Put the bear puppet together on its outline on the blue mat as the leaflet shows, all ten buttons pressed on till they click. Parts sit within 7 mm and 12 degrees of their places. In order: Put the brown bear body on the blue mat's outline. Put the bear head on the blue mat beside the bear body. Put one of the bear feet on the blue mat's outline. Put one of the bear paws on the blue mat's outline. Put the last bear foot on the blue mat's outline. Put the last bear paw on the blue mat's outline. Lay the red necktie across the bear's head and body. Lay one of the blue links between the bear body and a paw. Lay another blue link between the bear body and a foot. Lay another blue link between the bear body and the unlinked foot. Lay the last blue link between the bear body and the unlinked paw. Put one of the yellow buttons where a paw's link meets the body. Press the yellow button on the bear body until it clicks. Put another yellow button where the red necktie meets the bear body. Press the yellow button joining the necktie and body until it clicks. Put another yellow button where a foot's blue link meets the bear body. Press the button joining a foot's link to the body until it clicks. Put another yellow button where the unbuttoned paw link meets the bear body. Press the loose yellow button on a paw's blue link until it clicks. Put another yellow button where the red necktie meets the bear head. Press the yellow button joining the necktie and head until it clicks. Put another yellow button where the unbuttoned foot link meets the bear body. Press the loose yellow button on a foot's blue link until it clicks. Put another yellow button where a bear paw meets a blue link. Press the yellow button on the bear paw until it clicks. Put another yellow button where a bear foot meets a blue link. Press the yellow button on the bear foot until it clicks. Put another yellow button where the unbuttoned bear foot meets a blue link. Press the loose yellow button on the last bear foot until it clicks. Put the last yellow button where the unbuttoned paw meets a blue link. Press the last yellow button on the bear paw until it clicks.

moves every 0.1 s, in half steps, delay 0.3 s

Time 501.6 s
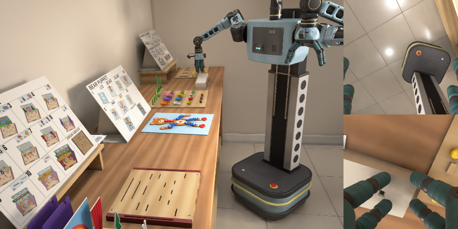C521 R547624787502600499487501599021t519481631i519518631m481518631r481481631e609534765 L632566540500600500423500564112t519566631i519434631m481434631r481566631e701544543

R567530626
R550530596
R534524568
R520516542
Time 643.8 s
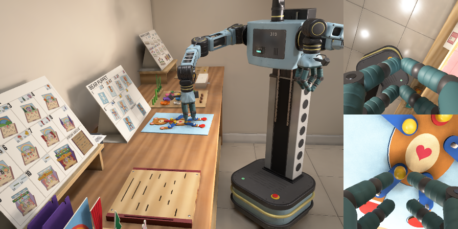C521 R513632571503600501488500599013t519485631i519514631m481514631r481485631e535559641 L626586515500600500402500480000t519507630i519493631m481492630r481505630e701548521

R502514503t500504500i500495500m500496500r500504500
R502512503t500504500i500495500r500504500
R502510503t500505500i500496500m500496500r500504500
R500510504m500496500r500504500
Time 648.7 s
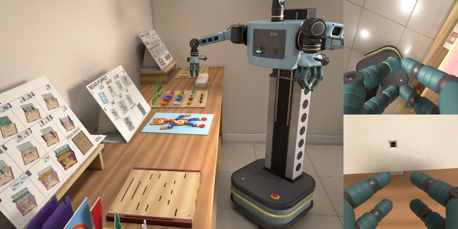C521 R535624759497600499470498405021t519481631i519519631m481519631r481482631e609555742 L626586516500600500402500480000t519507630i519493630m481492630r481505630e701548521

R574502659504570500500e466510506
R566512636504548500500 Li500503499
R555522607
R537532572
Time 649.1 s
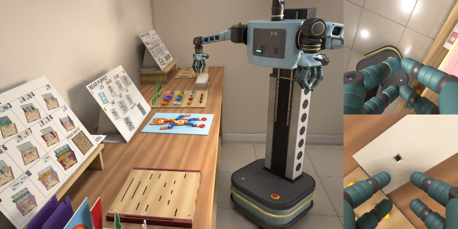C521 R546625786498600500427499432021t519481631i519519631m481519631r481482631e608556741 L627586516500600500402500480000t519507630i519493630m481492630r481505630e701548521

R523534543
R511526521
R505516508
hold
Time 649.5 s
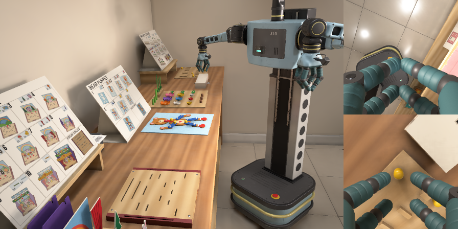C521 R554629803498600501417499444021t519481631i519519631m481519631r481482631e601559742 L626586516500600500402500480000t519506630i519493631m481492630r481505630e701548521

hold
hold
hold
hold
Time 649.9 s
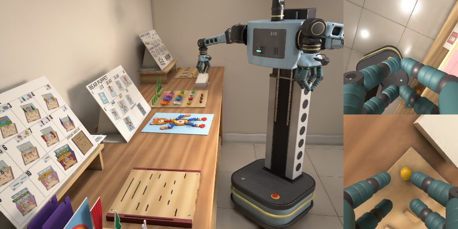C521 R555631804498600502417500445021t519481631i519519631m481519631r481482631e599560742 L626586516500600500402500480000t519506630i519493631m481492630r481505630e701548521

hold
R501500497
hold
Li500504498
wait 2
R496500500500508500500 Lm500504499
R491504501500514500500
R489510502500518500500
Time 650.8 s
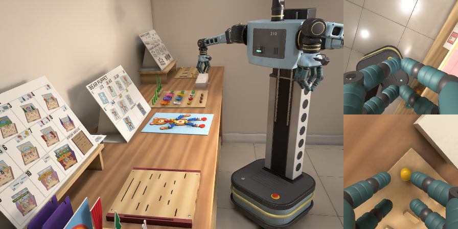C521 R555632804498600502417500445021t519481631i519519631m481519631r481482631e599561742 L626586516500600500402500480000t519507630i519494630m481492630r481505630e701548521

R489514502500518500500
R491520501500514500500 Lr500496498
R496522500
R498522501500504500500
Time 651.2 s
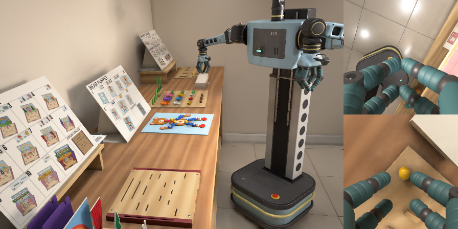C521 R554632804499600502414500449021t519481631i519519631m481519631r481482631e597561742 L626586516500600500402500480000t519507630i519494630m481492631r481505631e701548521

R500516500
R500510500
hold
hold
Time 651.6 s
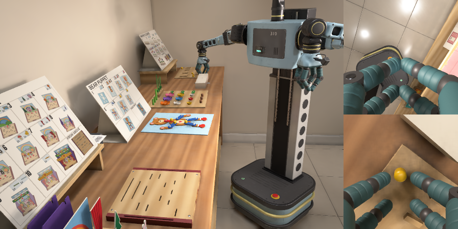C521 R553636805499600502411500455021t519481631i519519631m481519631r481482631e595563742 L626586516500600500402500480000t519507630i519494630m481492631r481505630e701548521

Li500503498
hold
Li500503499
Rt500505500i500495500m500495500r500505500
R500500500 Lm500503498
Rm500495500r500505500
Rt500505500i500494500m500495500r500505500
